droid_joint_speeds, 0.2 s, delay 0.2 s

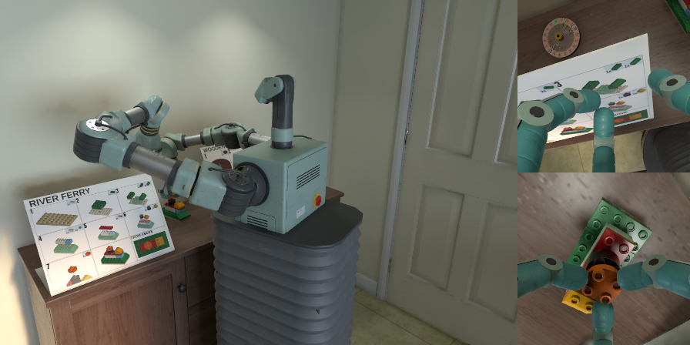R joints 94 13 -110 46 -99 92 -86, 659 -147 85, 0 4 -100, -1 -100 -4, 26, tips 0 -22 132, 18 10 131, -17 9 132. L joints 116 35 -90 113 -124 100 -44, 525 110 326, 49 -11 -87, -8 -99 8, 31, tips 0 48 147, 10 -6 146, -9 -5 147. Torso joints 334. Base. Camera -529 969 728, 52 -79 -32, -83 -55 1

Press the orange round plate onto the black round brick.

[-0.02, 0.01, 0.00, 0.00, 0.00, -0.02, 0.01, 0.92, 0.000, 0.000, 0.000, 0.000, 0.000, 0.000, 0.000, 0.000, 0.000, 0.00, 0.00, 0.00, 0.00, 0.00, 0.00, 0.00, 0.79, 0.000, 0.000, 0.000, 0.000, 0.000, 0.000, 0.000, 0.000, 0.000, 0.000, 0.000, 0.000, 0.00]
